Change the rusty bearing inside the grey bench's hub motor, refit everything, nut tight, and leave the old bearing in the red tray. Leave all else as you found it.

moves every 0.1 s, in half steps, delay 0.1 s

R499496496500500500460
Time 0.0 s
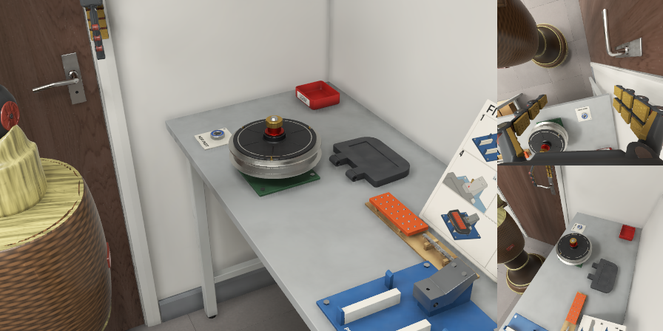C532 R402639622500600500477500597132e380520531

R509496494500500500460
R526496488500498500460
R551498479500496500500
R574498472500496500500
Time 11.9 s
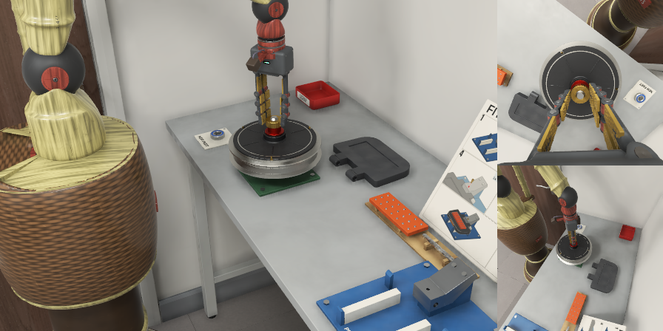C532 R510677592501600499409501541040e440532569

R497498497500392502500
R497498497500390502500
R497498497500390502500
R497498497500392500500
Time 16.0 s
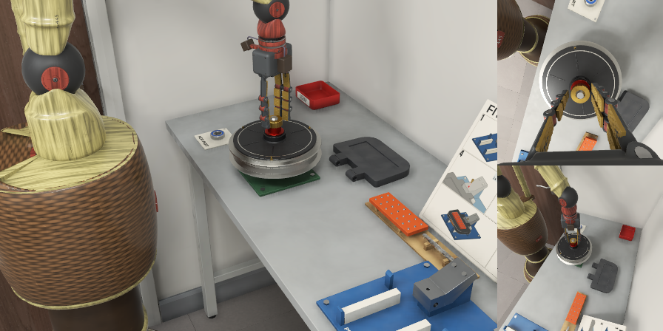C532 R510677592500600500573501569050e440532569

R498498498500606500500
R500498498500608500500
R500496498500608500500
R499496496500608500500
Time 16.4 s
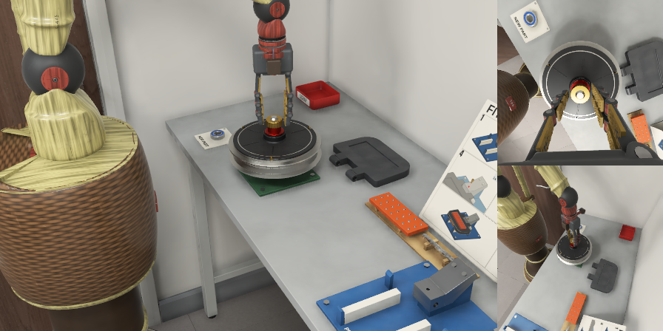C532 R510677592499600500600501495050e440532569

R497496497500606498500
R498498498500590498500
R498498498500570500460
R500496498500544500460
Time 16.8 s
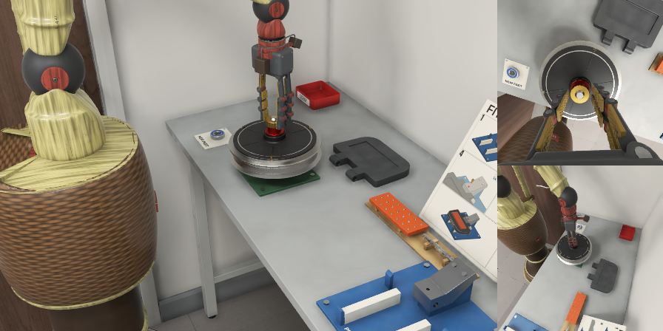C532 R510677592500600500569500427050e440532569

R500496498500522500460
R498496498500508500500
R497498497500498500460
R499498496500468500460
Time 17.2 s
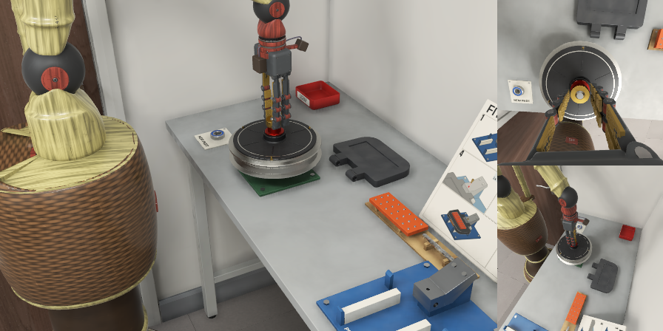C532 R510677592500600500551500414042e440532569

R499496496500438500490
R499496496500412500490
R499496496502398500490
R499496496502392500500
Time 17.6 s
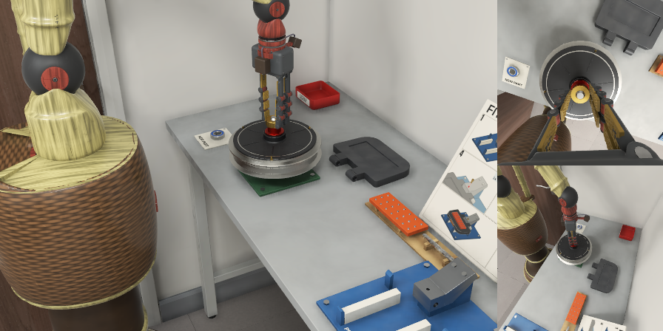C532 R510677592500600500581500441040e440532569

R499496496500390500500
R499496496500390500500
R499496496500392500500
R499496496500392500500
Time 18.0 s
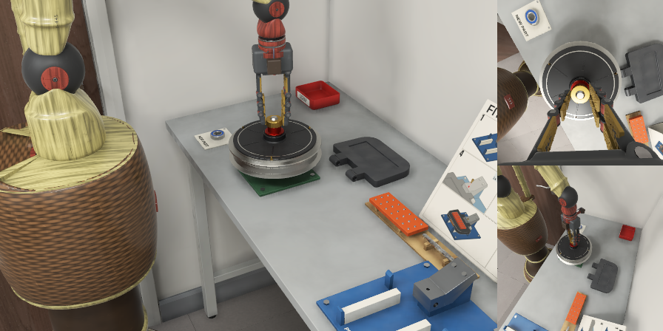C532 R509677592500600500598500518040e440532569

R499496496500390500500
R499496496500390500500
R500496498500390500500
R500496498500390500500
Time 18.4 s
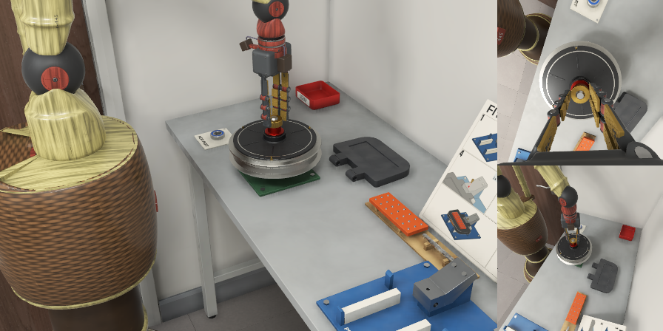C532 R509677592500600500555500584040e440532569

R500496498500392502500
R500496498500392502500
R500496498502392500500
R500496498502392500500
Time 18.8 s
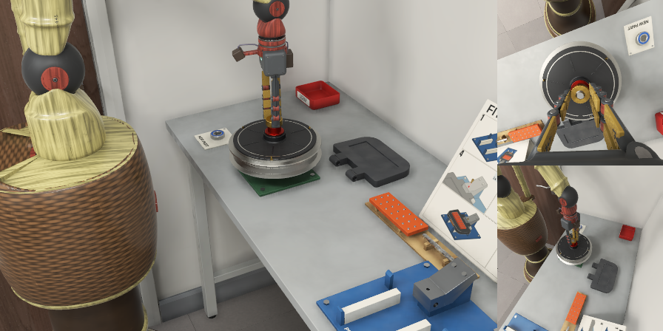C532 R510677592500600499476501597040e440532569

R500496498502392500500
R500496498500392500500
R500496498500392500500
R500496498500392502500
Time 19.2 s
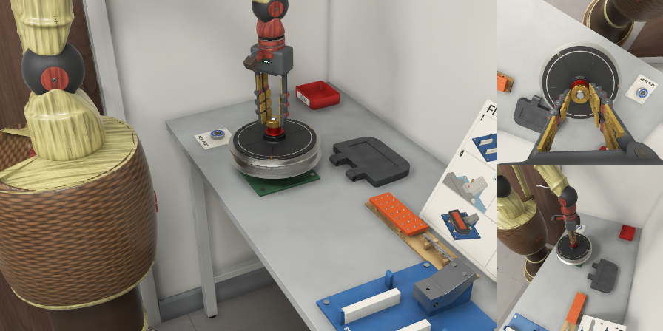C532 R510676592501600499413501549040e439532569

R500496498500392502500
R500496498502392500500
R498496498502392500500
R498496498500392500500
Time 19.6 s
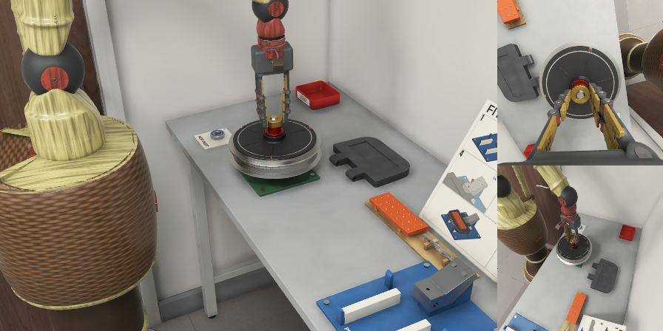C532 R510676592501600500404501471040e439532569

R498496498500392500500
R497496497500392500500
R497496497500396500500
R497496497500410500500
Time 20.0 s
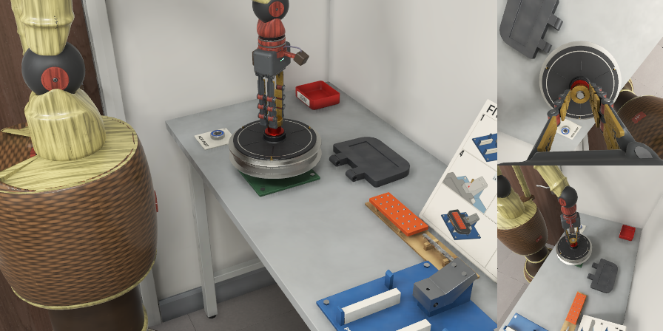C532 R510676592500600500455500410040e439532569

R497498497500430500510
R497498497500454500500
R499498496500476500500
hold
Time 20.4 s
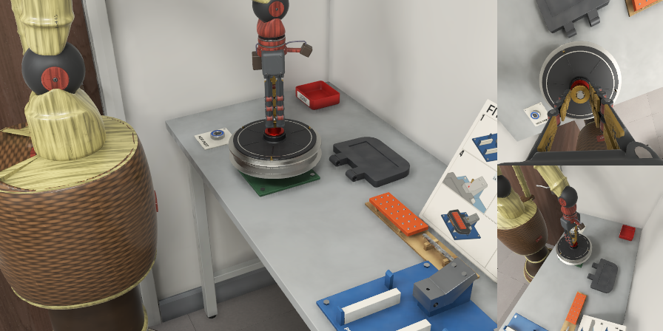C532 R510676592500600500508500400040e439532569

R499498496500498500500
R498496498
R498496498
hold
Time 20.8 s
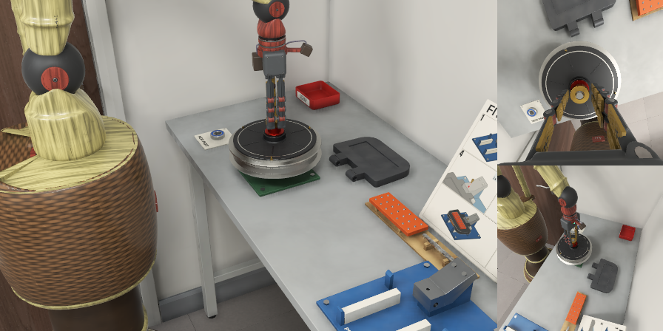C532 R510676592500600500512500401050e440532569

hold
R500496498500532500500
R500496498500566500500
R498498498500588500500
R497498497500600500500
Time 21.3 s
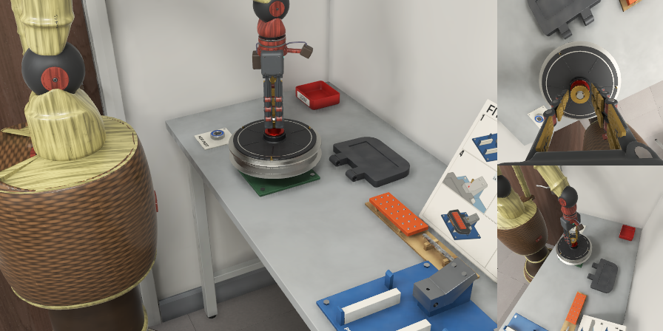C532 R510676592500600500488500401050e440532569

R497496497500606500500
R500496498500608500500
R500498498500608498500
R500498498500608498500
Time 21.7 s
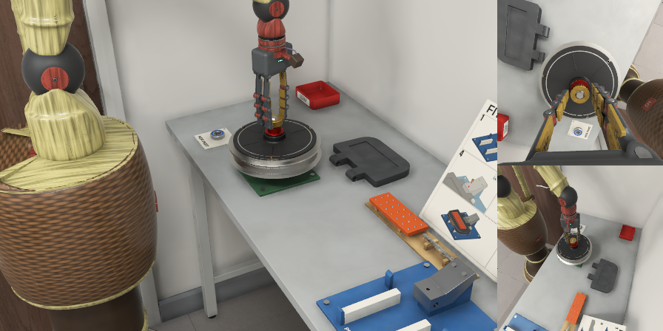C532 R510676592500600500421500438050e439532569

R498496498500608500500
R497496497500608500500
R497498497500608500500
R498498498500608500500
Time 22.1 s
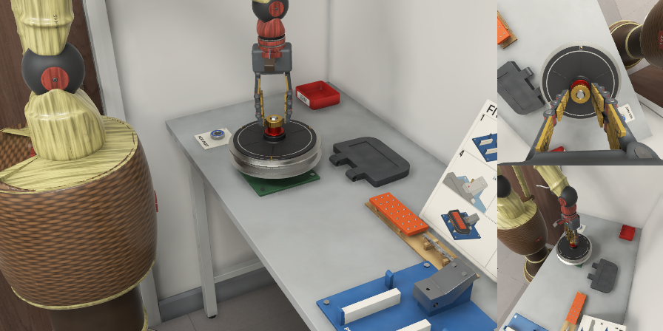C532 R510676592501600500401501515050e439532569

R498496498500608500500
R498496498500608500500
R499496496500608500500
R499498496500608500500
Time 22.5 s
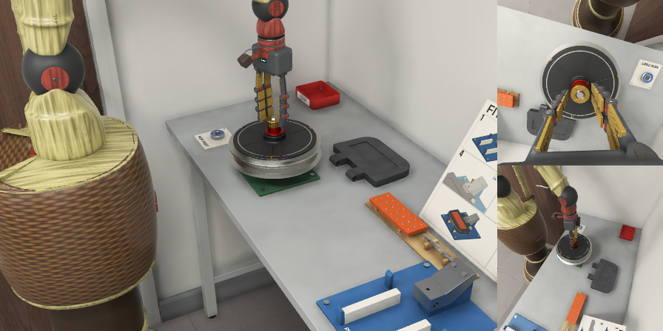C532 R510676592500600499443501582050e439532569

R500498498500608500500
R498498498500608500500
R498496498500606500500
R497496497500606500500
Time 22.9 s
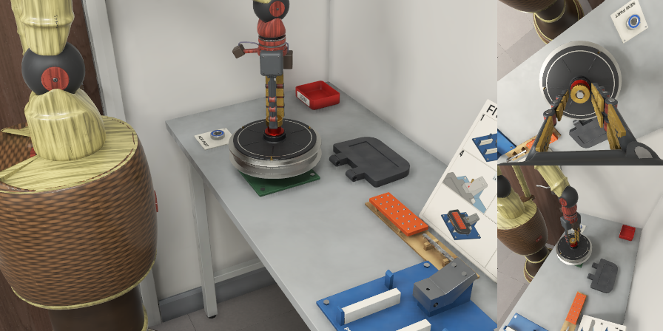C532 R510677592500600499520501598050e440532569

R499496496500608500500
R500496498500608500500e511500502
R498496498500608500500
R498498498500608498500
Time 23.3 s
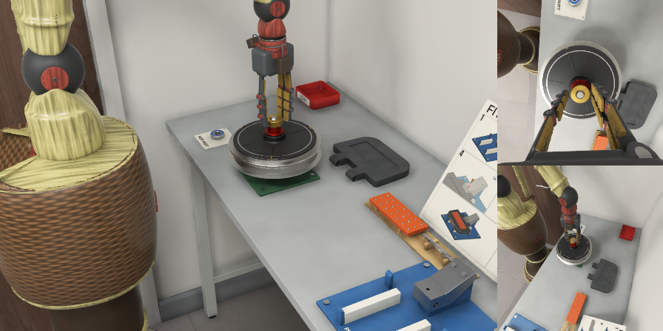C532 R510676592499600500585501553050e440532569

R498498498500608498500
R500496498500608500500
R500496498500608500500
R499498496500604500500
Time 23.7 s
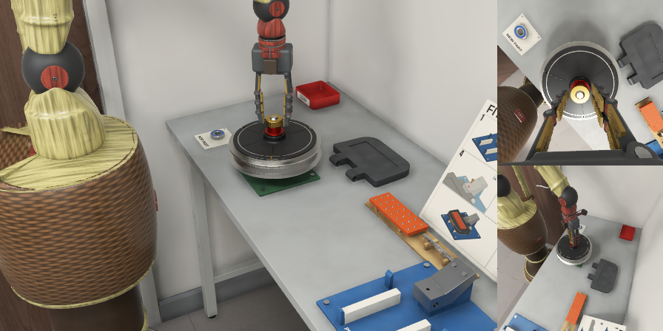C532 R510676592500600500597500475050e440532569

R498496498500590500500
R498496498500570500460
R498496498500544498460
R497498497500522500460
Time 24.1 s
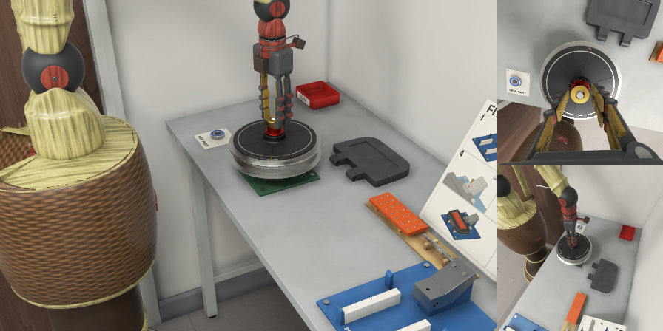C532 R510676592499600500560501420050e440532569

R497498497500508500500
R500498498500498500500
R500496498500470500460
R500496498500438500490
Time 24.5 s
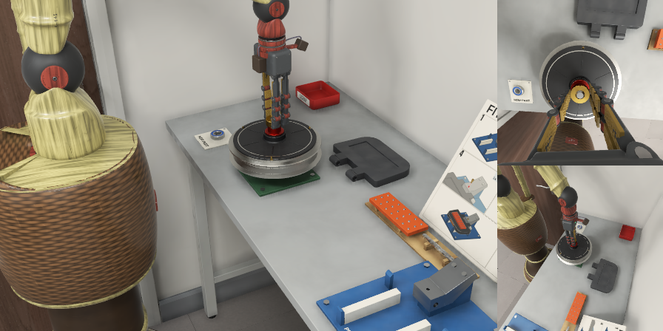C532 R510676592500600500552500415041e440532569

R500496498502412500490
R500496498502398500490
R500496498502394500500
R500496498500392500500
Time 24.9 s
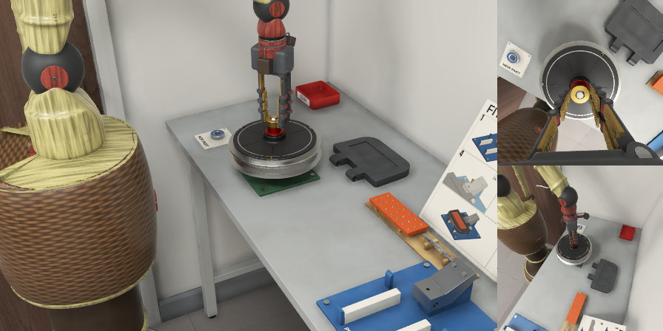C532 R510676592500600500591500459040e440532569

R500496498500392500500
R500496498502392500500
R500496498502392500500
R500496498500392500500
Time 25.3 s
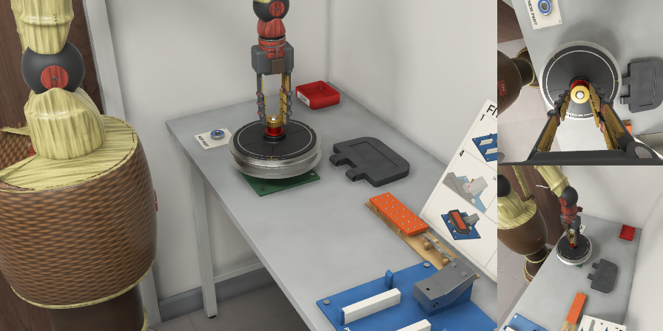C532 R510676592500600500593500538040e440532569

R500496498500392500500
R499496496500392500500
R499496496500392500500
R499496496500392500500
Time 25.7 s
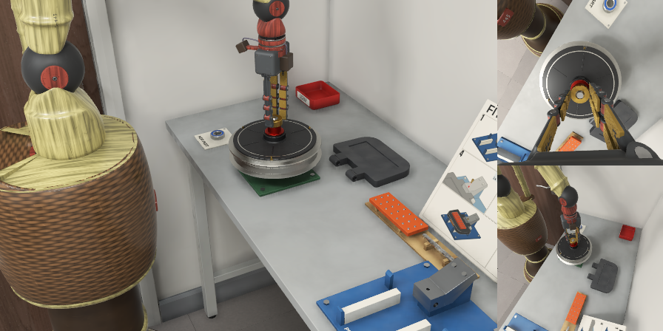C532 R510676592500600499536501593040e440532569

R499496496500392500500
R499496496500392500500
R499496496500392500500
R499496496500392502500
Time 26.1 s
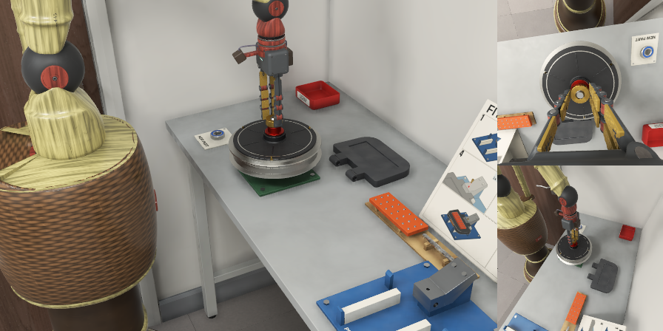C532 R510676592500600499457501590040e440532569

R499496496500392502500
R499496496502392500500
R499496496502392500500
R499496496500392500500
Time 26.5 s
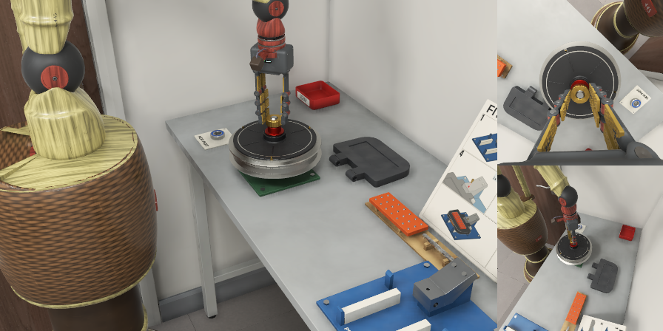C532 R510676592500600500405500531040e439532569

R500496498500392500500
R500496498500392500500
R500496498500392500500
R500496498500390500500
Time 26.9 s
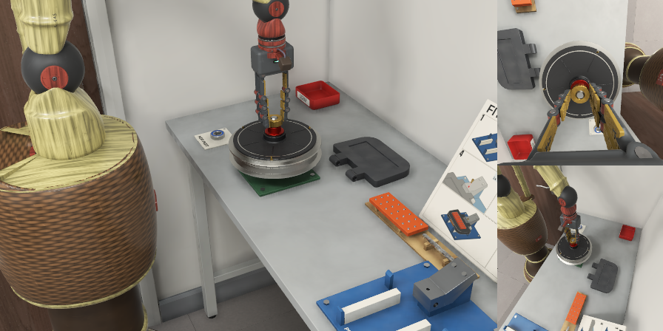C532 R510676592500600500412500453040e440532569

R499496496500392498500
R499496496500396498500
R500496498500410500500
R500496498502428500510
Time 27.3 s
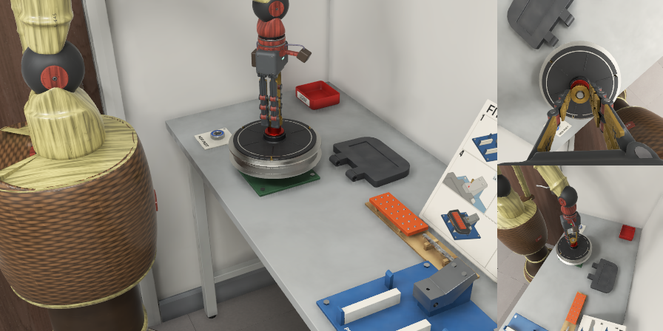C532 R510676592500600500473500404040e439532569

R500496498502454500500
R500496498500478500500
R500496498500492500500
hold
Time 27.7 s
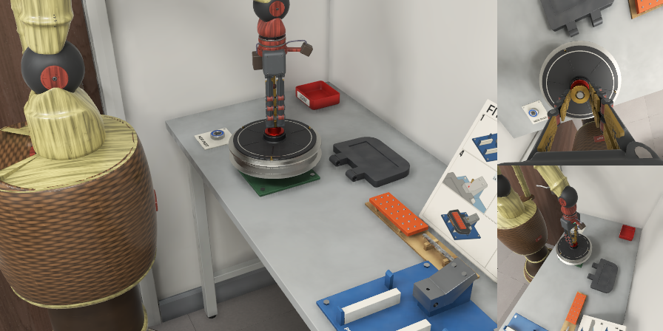C532 R510676592500600500510500401040e440532569

hold
hold
hold
R497498497
hold
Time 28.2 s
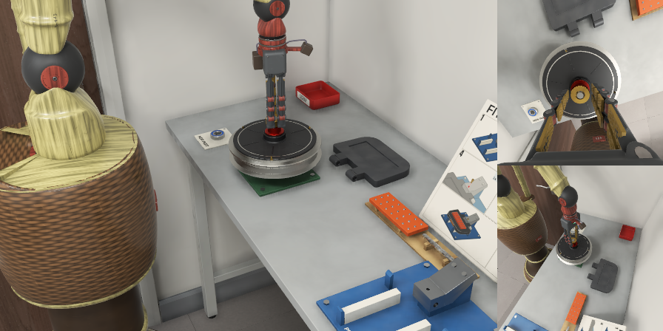C532 R510676592500600500511500401050e440532569

hold
hold
R498496498500530500500
R498496498500564500500
R500496498500588498500
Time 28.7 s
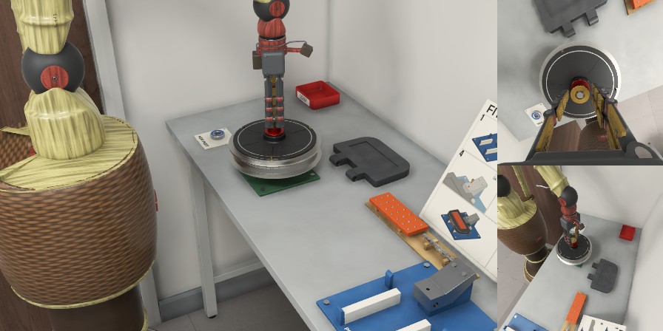C532 R510676592500600500496500400050e440532569

R499498496500602498500
R497498497500606500500
R498496498500608500500
R500496498500608500500
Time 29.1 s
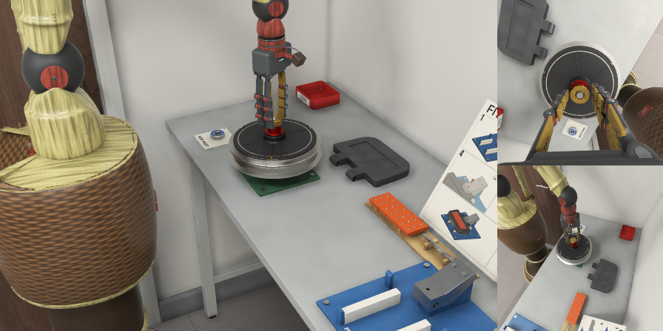C532 R510676592500600500428500430050e439532569

R500496498500608500500
R498498498500608500500
R498496498500608500500
R497496497500608500500
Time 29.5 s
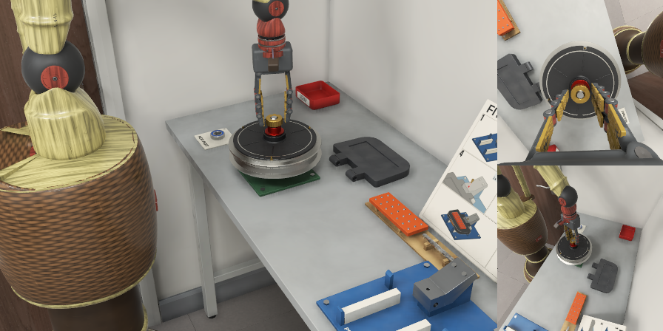C532 R510676592500600500400500505050e439532569

R499496496500608500500
R500498498500608500500
R500498498500608500500
R498498498500608500500
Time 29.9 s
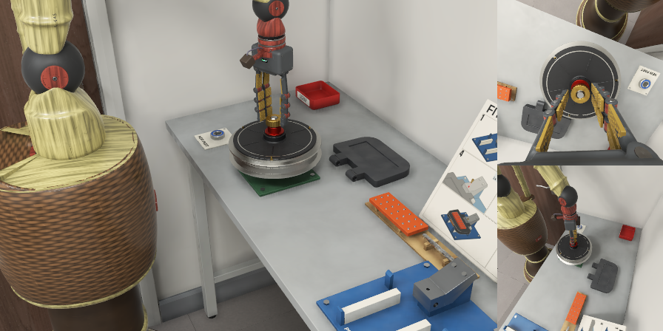C532 R510676592500600500435500576050e439532569

R497496497500608500500
R497496497500608500500
R500496498500606500500
R500496498500606500500
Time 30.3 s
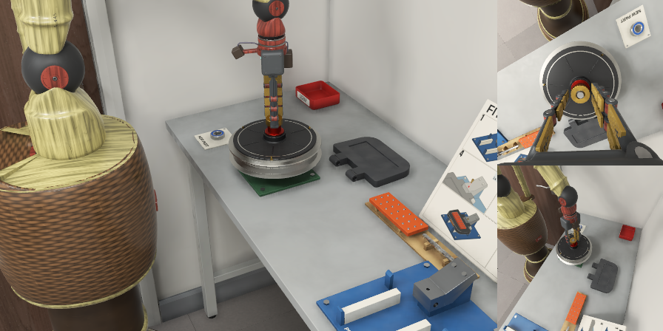C532 R510676592500600500510500599050e439532569

R498496498500608500500
R497498497500608500500
R497498497500608500500
R498496498500608500500
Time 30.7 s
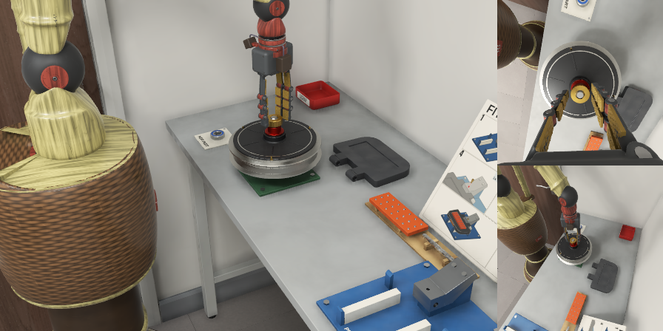C532 R510676592500600500579500561050e439532569

R500496498500608500500
R500496498500608500500
R498498498500608500500
R498498498500608500500
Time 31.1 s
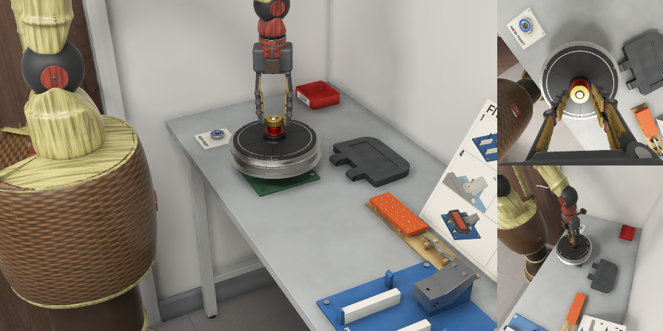C532 R510676592499600500599501484050e440532569

R497498497500604500500
R499496496500590500500
R500496498498570500460
R500496498498544500460
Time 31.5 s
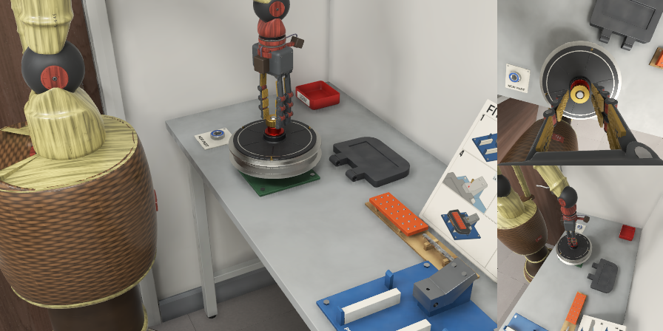C532 R510676592499600501564501423050e440532568

R498498498500522498460
hold
R497496497500498500500
R500496498500470500460
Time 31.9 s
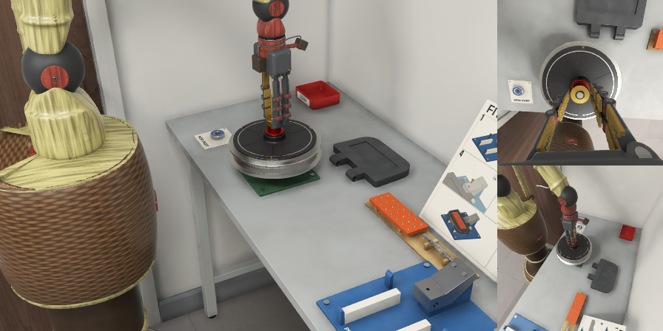C532 R509676592500600500552500414043e439532569

R500496498502438500460
R500496498502412500500
R500496498500398500500
R500496498500394500500
